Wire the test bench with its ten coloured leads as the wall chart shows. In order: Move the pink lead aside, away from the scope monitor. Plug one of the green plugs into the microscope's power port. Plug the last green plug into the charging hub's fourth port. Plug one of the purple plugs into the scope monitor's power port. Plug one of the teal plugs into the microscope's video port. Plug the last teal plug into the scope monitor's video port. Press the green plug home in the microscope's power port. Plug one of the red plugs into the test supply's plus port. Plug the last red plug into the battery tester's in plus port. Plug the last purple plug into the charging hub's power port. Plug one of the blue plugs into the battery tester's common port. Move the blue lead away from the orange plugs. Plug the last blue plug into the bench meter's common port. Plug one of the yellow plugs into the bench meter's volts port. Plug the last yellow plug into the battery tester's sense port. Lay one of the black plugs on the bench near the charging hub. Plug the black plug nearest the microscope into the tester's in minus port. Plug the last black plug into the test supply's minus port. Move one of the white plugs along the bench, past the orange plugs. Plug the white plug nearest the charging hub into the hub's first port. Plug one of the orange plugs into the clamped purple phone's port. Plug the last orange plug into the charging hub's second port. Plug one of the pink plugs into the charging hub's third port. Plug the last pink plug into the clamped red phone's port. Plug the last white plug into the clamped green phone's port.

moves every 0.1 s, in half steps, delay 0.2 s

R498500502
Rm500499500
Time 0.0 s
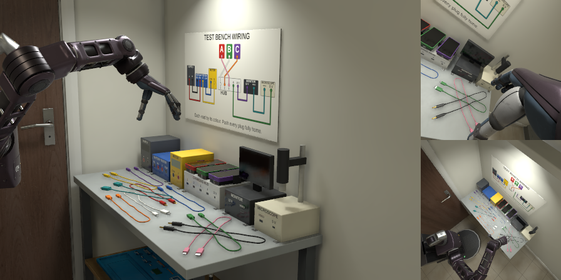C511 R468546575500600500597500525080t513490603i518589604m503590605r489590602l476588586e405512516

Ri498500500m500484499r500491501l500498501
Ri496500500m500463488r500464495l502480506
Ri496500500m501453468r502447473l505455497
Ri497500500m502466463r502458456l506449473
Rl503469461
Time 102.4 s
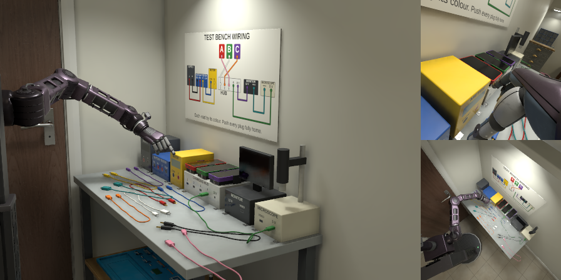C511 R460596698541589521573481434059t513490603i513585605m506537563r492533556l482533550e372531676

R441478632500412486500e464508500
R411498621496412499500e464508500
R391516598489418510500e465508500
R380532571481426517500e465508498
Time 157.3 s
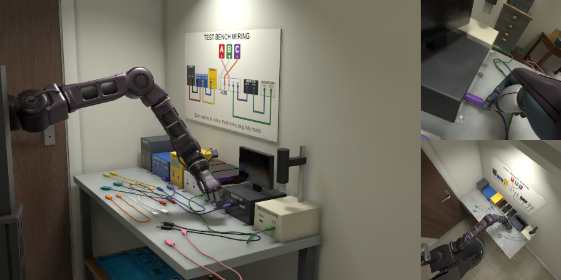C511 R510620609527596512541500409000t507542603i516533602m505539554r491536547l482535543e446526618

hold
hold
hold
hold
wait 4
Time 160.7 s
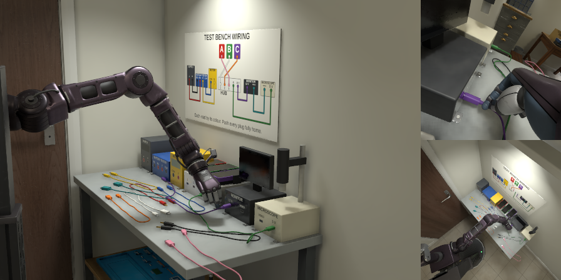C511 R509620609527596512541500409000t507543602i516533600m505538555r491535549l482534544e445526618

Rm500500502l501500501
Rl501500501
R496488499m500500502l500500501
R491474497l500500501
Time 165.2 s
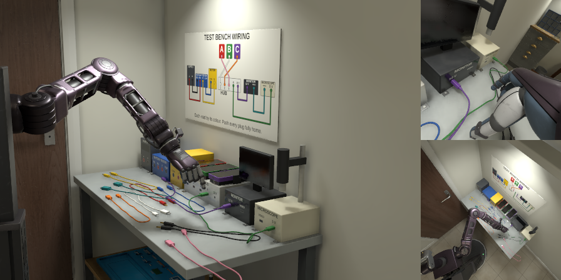C511 R489601607520596521574500433046t512499605i512579606m505536562r491534555l482533549e413522638

R441500571500460500500t500505500i500496500m500500499r500500499l500500499
R441500571500460500500t500493498i500508498m500500501r500500501l500500501
R441500571500462500500r500500501
R441500571500462500500t500493499
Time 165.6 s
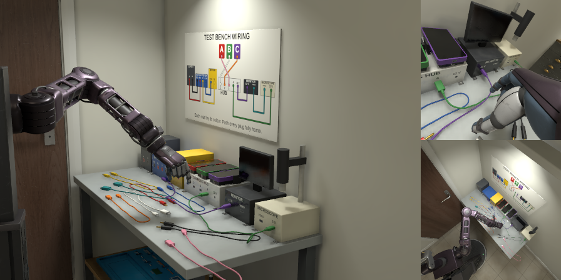C511 R477602622513596525590500456039t512504606i512574607m505537561r492534555l482533549e396529644

R441500573500462502500e439504500
R443500570498460502500e447500497
R443500570500460500500e448502495
R441500571500462500500e448502493
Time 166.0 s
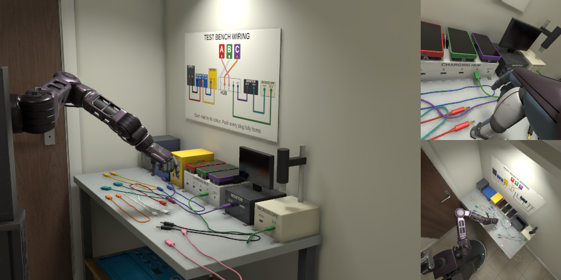C511 R464602637505596527598500482049t512497605i512581605m505536562r492534556l482533550e381532645

R441498571500462500500e466482492
R443500570500462500500e484460490
R443500570500462500500e494450489
R443500570500462500500e500450488
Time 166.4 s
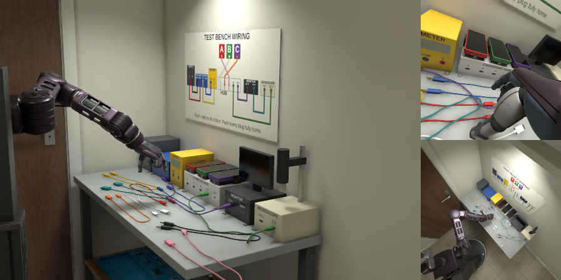C511 R453602650499596527600500506049t513497605i512581605m505536562r492534556l482533550e371531643

R441498573500460500500e506448487
R441498573500460500500e510454488
R441498571500460500500e507474493
R441498571500462500500e503484495
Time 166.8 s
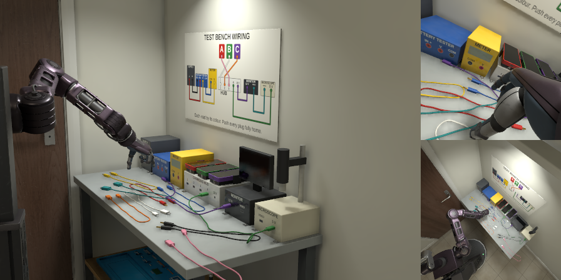C511 R440603667491596525593500537049t513497605i512581605m505536562r492534556l482533550e370521641

R441500573500462500500e504492497
R443506570500462500500
R449532561500466500500
R458560550500472502500
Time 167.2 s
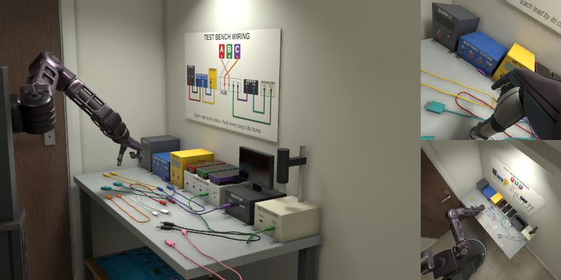C511 R428603682485597521579500561049t513497605i512581605m505536562r492534556l482533550e371516640

R474580529500484502500
R489582510
R498554498
R499520496502500500500
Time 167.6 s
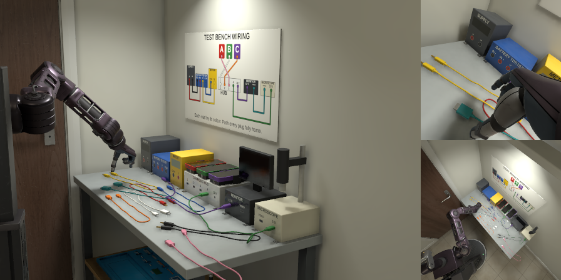C511 R419613692480597516566501575049t513497605i512581605m505536562r492534556l482533550e371527643

hold
hold
hold
hold
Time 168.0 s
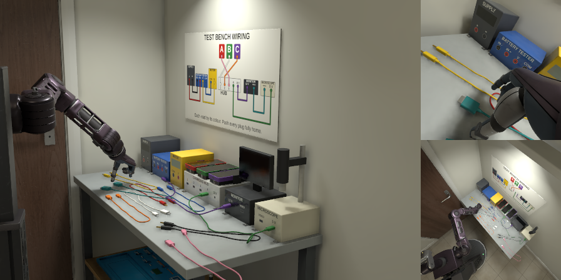C511 R419621693480597517565500576049t513497605i512581605m505536562r492534556l482533550e370534644

Re506496501
R501498496
hold
hold
R500498498
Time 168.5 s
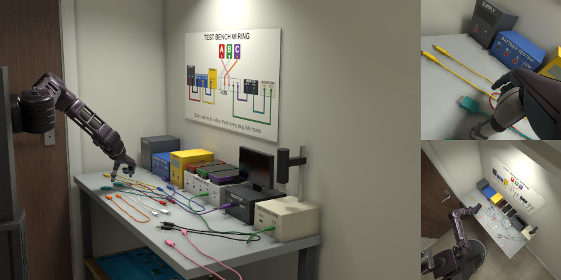C511 R419621692480597517566500576049t513497605i512581605m505536562r492534556l482533550e371533644

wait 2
R481500497489502510500
R463502496479502520500
R461508496477500520500
R469516497482500515500
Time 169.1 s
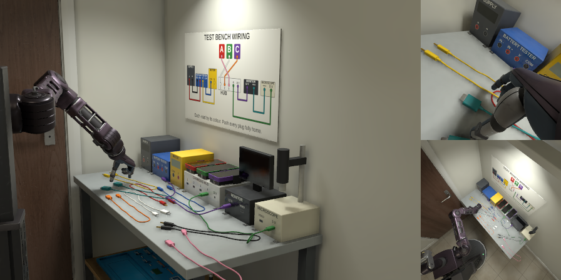C511 R418621692478597514566504575049t513497605i512581605m505536562r492534556l482533550e372532644

R481520497489500508500
R494520499
R505512505
R512504510e509514503
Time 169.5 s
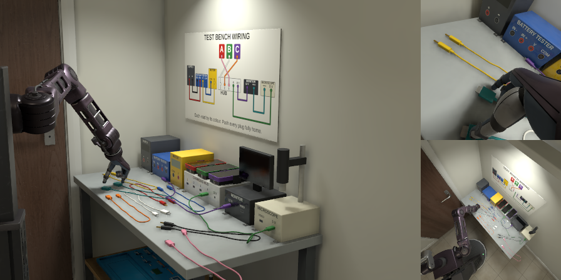C511 R411625691468595502565521573049t513497605i512581605m505536562r492534556l482533550e381526644

R514500514
R514500514i500502500
R515500516
R514500514i500503500e512510502
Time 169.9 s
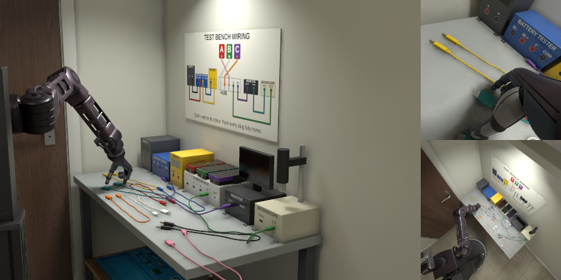C511 R414626694468595502565521573048t513497605i512580605m505536562r492534556l482533550e383529645

R513500514e505516503
R513498514t500501499i500499498e503518504
R508486509t501507495i500490488e494506501
R502472500502500500500t500511488i500489486e475494498
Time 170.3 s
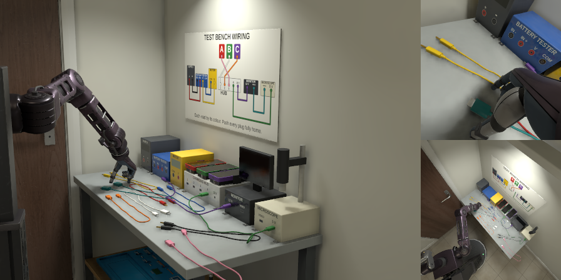C511 R416626697468595502565521573049t513497605i513581606m505536562r492534556l482533550e386530645

R497472484509500492500t500510487i501491489e457492497
R501482469518500485500t500509491i501491496
R506490464521500480500t500509496i500497499
R508492466521500480500t500503499i500495500e438528494
